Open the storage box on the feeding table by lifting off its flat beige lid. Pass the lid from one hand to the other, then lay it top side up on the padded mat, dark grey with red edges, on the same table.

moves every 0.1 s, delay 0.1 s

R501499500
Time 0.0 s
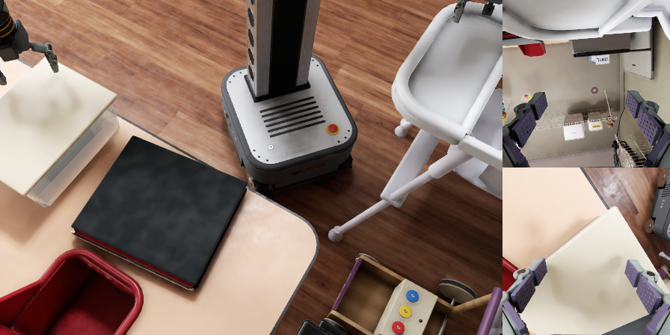C562 R373711425500600500595500532106e417596461 L632693445457516411589493456106e626624541

R500497503502500501500
R501494508505499502500
R501491516510498504500 L501499501
R502491524514497507500
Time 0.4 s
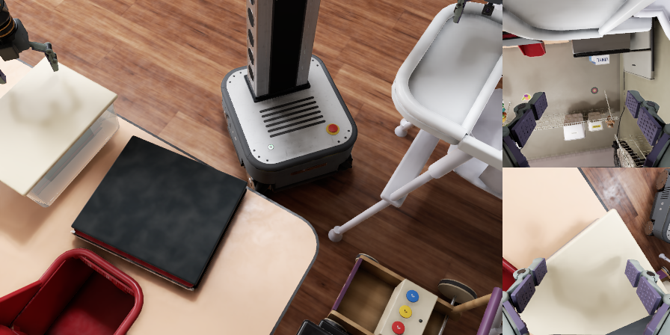C562 R373710426499600503595500532106e417595460 L632693445457516411589493456106e626624541

R501493532517497510500
R501496539518496512500
R499500544518496514500
R498503547516495516500
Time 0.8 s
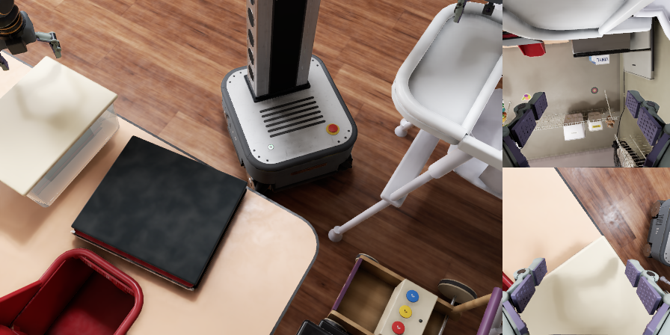C562 R373709436488597520593504536106e415588457 L632692445457516411589493456106e626624541

R497507546512495517500
R497510542508494518500
R498513536504494517500
R499515531500493516500
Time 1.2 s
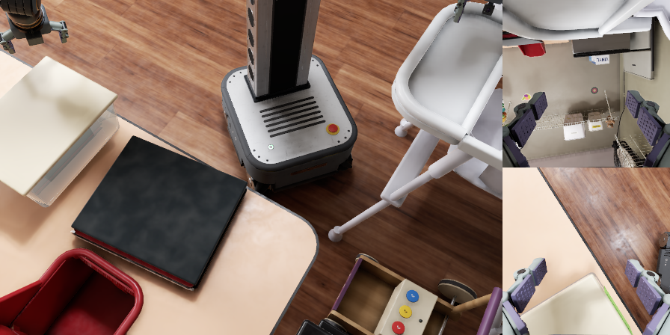C562 R372711450469590531589516542106e415588461 L632692445457516411589493456106e626624541

R501516526497493515500
R502516522495492515460
R505515517492492514460
R506515513491492513460
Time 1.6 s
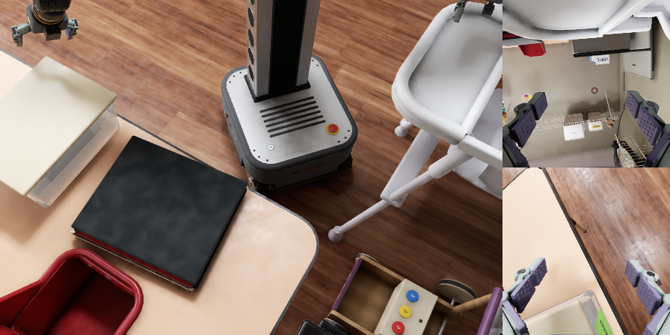C562 R372717459453584526582531548106e417594471 L632692445457516411589493456106e626623541

R508514509489492512460
R509514506488492512460
R511512503486492512460
R513510501485492512467
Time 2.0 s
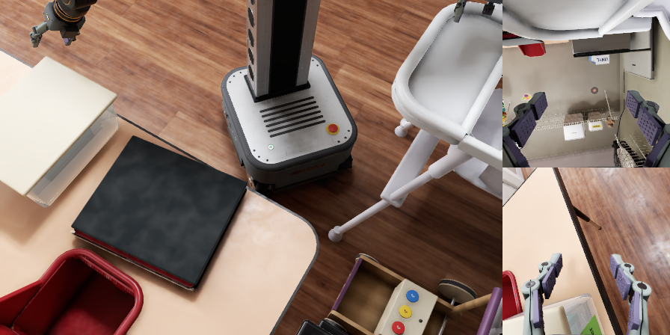C562 R375721462440579512573548550062e421600482 L632692445457516411589493456106e626623541

R514508498485491512500
R515506496485491512500
R515504495485491512500
R516503493485490512500
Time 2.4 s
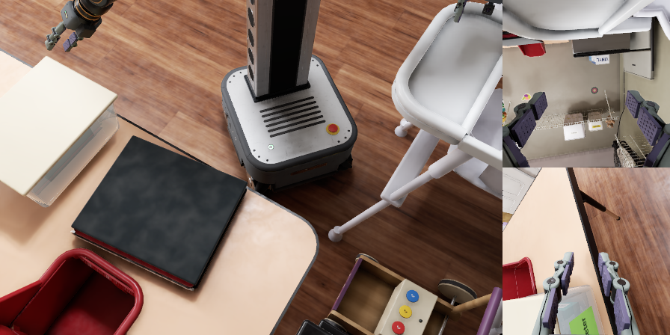C562 R379724461430571494561564547036e427607491 L632692445457516411589493456106e626623541

R517501491485490512500
R518499490484489512500
R520497488484488512500
R521496487484487513500
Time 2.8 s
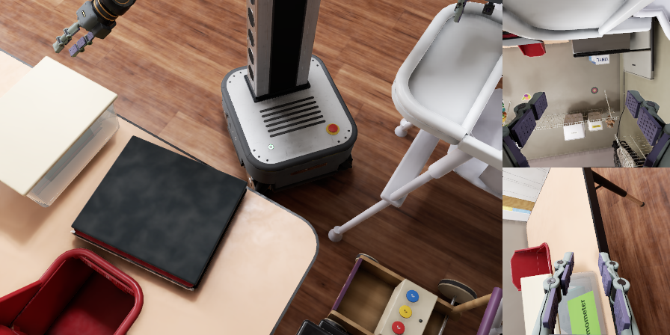C562 R384725459423559475547579540036e435614498 L632692445457516411589493456106e626623541

R523495485484486513500
R525494484484486513500
R526493482485485513500 L500500499
R528493480485484513500
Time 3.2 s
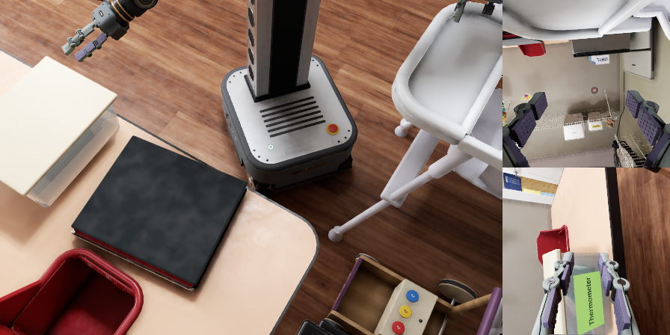C562 R391723454421542455530590531036e444621501 L632692445457516411589493456106e626623541

R529493479485483512500
R530493478485482511500
R530492478485481509500
R530492477486481509500
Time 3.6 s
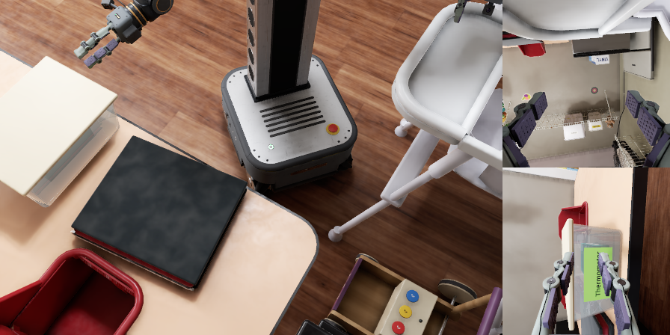C562 R400721448427523436513597519036e453629500 L632693445457516411589493456106e626624541

R529491478487481507500
R527491479488482506500
R522491482490485505500
R517493486491488503500
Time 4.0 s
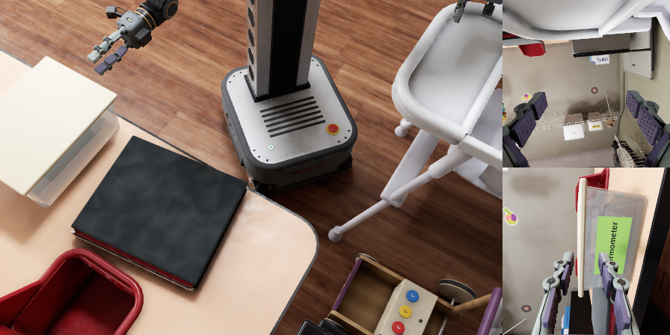C562 R409718441440507420503600506036e459635494 L632693445457516411589493456106e626624541

R511495490494492502500
R506497495
hold
hold
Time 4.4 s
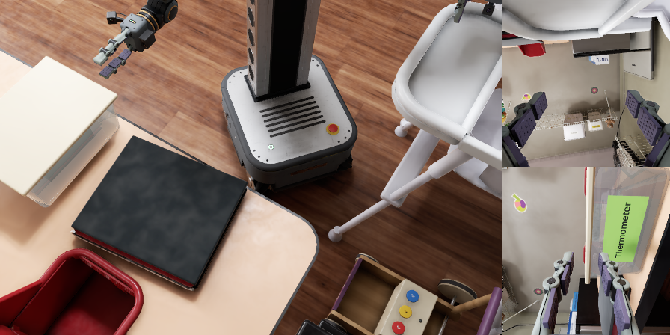C562 R413717438448500415500600500036e461638488 L632693445457516411589493456106e626624541

R500500499
R496501493
R493502485
R489502479500499500500
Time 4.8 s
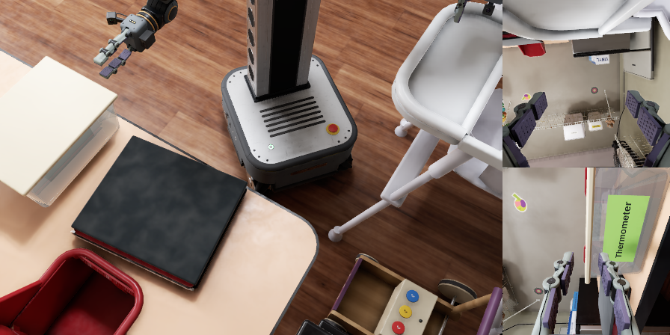C562 R413717437448500415500600500036e461638488 L632693445457516411589493456106e626624541

R487503478
R488502480
R490501485
R495500491
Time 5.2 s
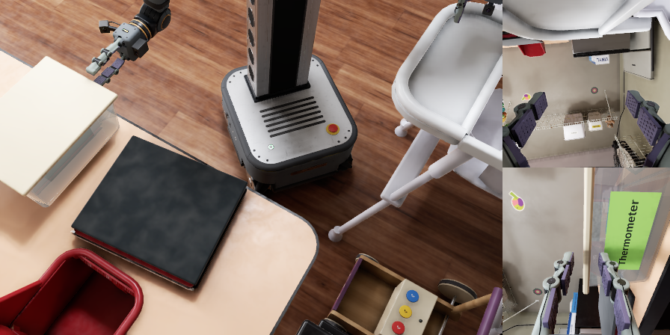C562 R409718431449500414500600500036e461640480 L632693445457516411589493456106e626624541

hold
hold
R499500500500500500464
hold
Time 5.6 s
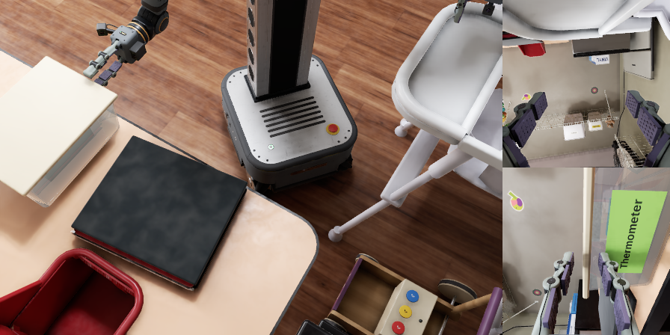C562 R408718429448500414500600500036e461640479 L632693445457516411589493456106e626624541

hold
hold
R500499500
hold
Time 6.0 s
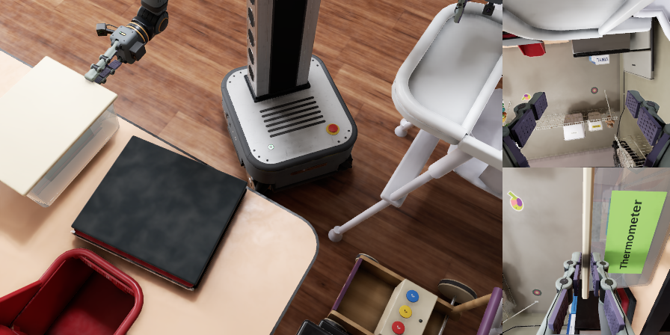C562 R408718429449500414500600500011e461641478 L632693445457516411589493456106e626624541

hold
hold
hold
hold
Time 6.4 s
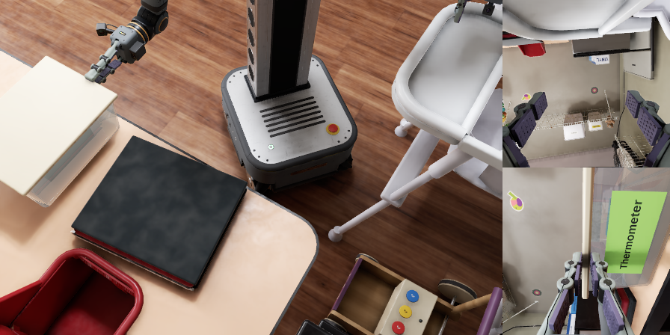C562 R408718429448500414500600500011e461640478 L632693445457516411589493456106e626624541

R500497500
R500493500
R500486501
R501478503
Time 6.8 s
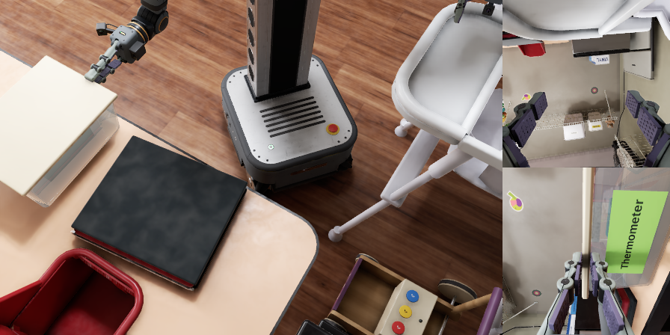C562 R408717429448501415500600500011e460640481 L632693445457516411589493456106e626624541

R502473503
R503473503
R503479501
hold
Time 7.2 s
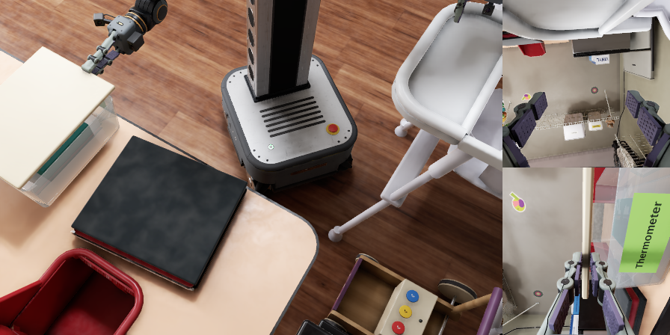C562 R408710430448501415501600501011e453632494 L632693445457516411589493456106e626624541

hold
hold
hold
R503496496499497501500 L495498495497502499500
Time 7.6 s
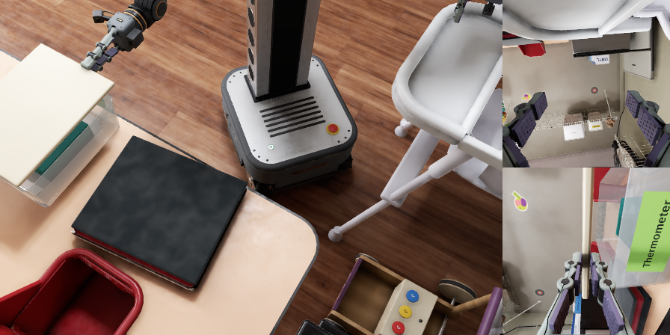C562 R409708430449501414500600500011e451630496 L632693445457516411589493456106e626624541

R506492493499494501500 L490495489494504497500
R511487487499489501500 L482492481490506495500
R514484484499485501500 L477490474487508494500
R517481479499481501500 L472488469484510493500
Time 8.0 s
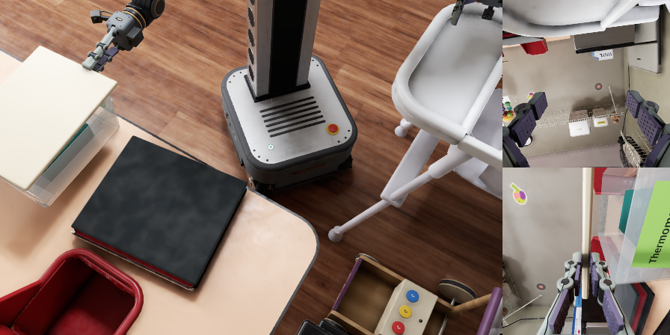C562 R411706428455501411500600500011e450628497 L629691441454512412587487453106e624626539

R519479478499479501500 L469486466482511492500
R522477476499478501500 L467485464481512491500
R523477476499478501500 L466484463480512490500
R524476476499477500500 L466484462481512490500
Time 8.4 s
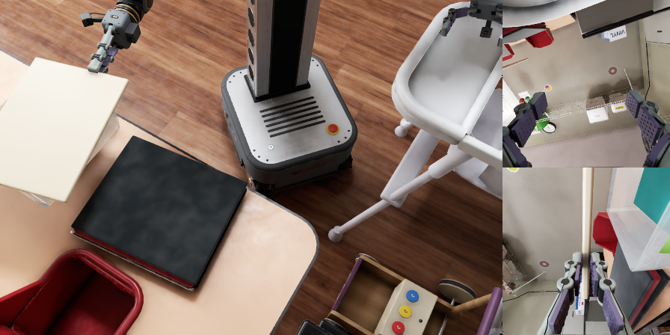C562 R417700420476501403500600501011e444623498 L619687431444499417579469447106e619633531

R524476476499477500500 L465484462481512490500
R525476476499477500500 L465484462481512490500
R525476476498478501500 L464484463481512490500
R525475476498478501500 L464483463481512490500
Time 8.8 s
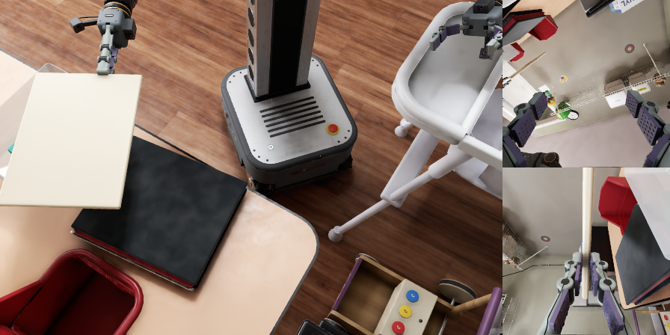C562 R424692413502501400500600501011e436617496 L608682418433489426568450446106e614640519

R525475476498478500500 L464483463481512490460
R526474477499477500500 L464482464481512490460
R526475478499477500500 L464483464481512490460
R527474478499477500500 L464482464482513489500
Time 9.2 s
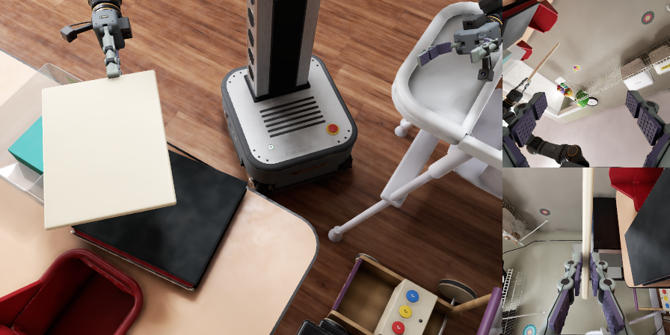C562 R432685405527501404499600501011e429611491 L596677407423482439555432451105e609644505

R527474479498478500500 L464481464482513489460
R527473479498478500500 L463481465482513489460
R527472479498478500500 L463480465482512489460
R528471480499478500500 L463480466482512489500
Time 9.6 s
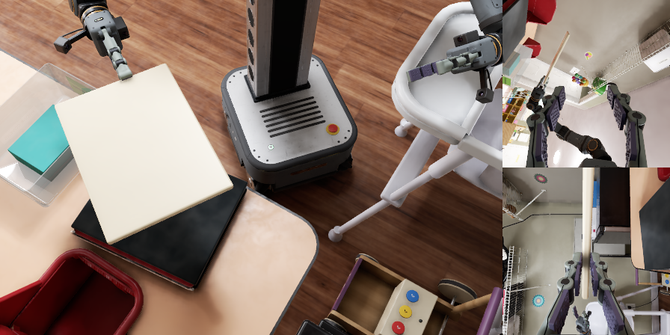C562 R441677398550501413499600500011e422604482 L584671395413481454540417460055e606644488

R528471481499477500500 L463479465482512488500
R529470482499478499500 L462478466482512488500
R529469482499477499500 L462477466482512488500
R529468482499478499500 L461477467482512488500
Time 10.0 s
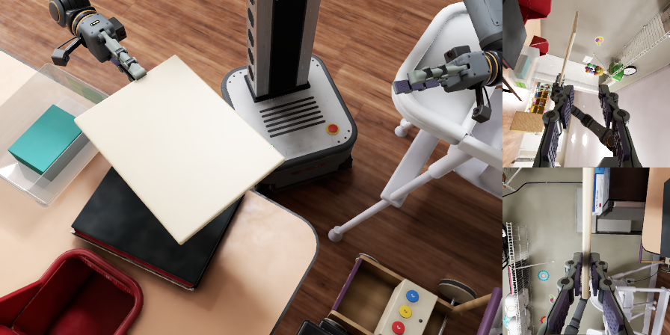C562 R449669391570501429499600500011e417597470 L572665383406484470524407474037e602640472

R528469484499478500500 L462477468482512487500
R526471486499480500500 L465478471484510488500
R523473488499483499500 L469479475485509488500
R519477491499486499500 L475483481488507490500
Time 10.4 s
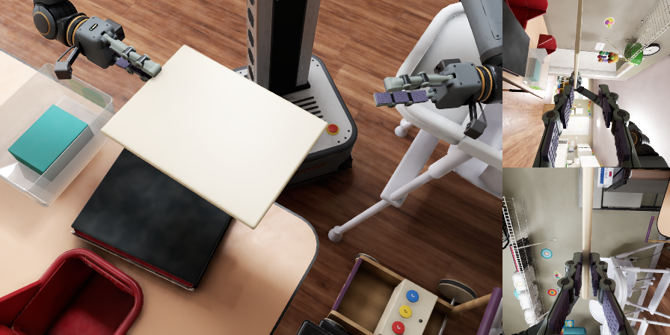C562 R458660385585502448498600500011e415589457 L560658373402492484509401490037e599631456

R515481494499489499500 L480486486491505492500
R510487498 L488491492495503495500
hold
hold
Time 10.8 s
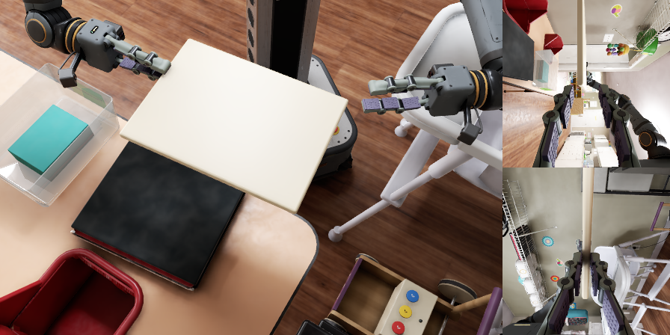C562 R462655383591502458498600500011e416585450 L553654368400499491501400499037e596625448

R501496502499500499500
R501496502499500498500
hold
hold
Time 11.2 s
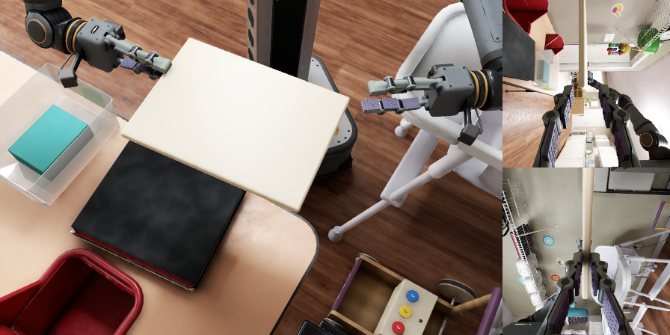C562 R463655383591501459499600500011e416585450 L553654367400500491500400499037e596624447

hold
hold
hold
hold
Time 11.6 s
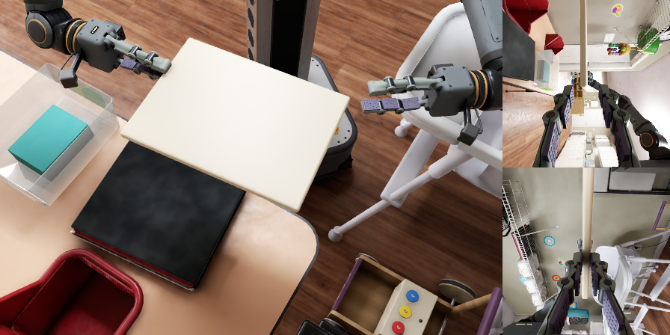C562 R463655382591500458499600500011e416586451 L553654367400500491500400499037e596624447

L501498503
hold
L501497503
L501498503
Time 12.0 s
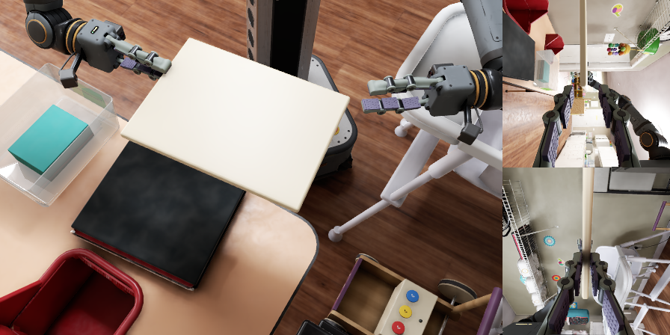C562 R463655382591500458499600500011e416586451 L553654367400500491500400499037e596625448

hold
hold
hold
L492500500499500501500
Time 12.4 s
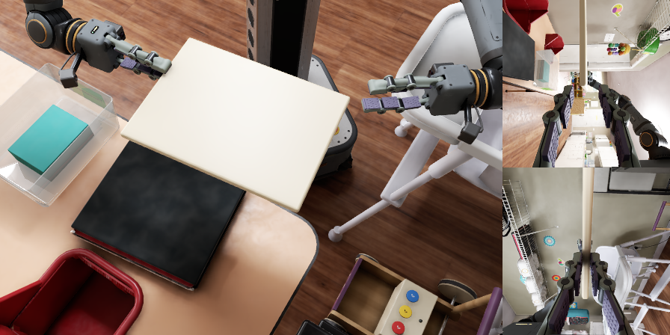C562 R463655382591500458499600500011e416586451 L553654368400500491500400499037e596625448

L482502499499501501500
L473502497
L470502497
L475500498499500500500
